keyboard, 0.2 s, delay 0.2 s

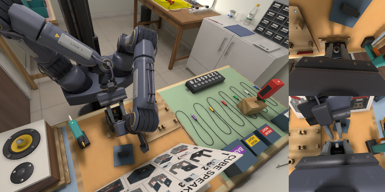R -70 527 320, 29 76 -58, -89 -1 -46, 40. L -48 563 285, -35 88 31, -87 -18 -46, 25. Base. Camera 627, 6 76 65, 100 -8 0

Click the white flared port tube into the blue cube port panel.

R> x1 L> a2 w2 x15
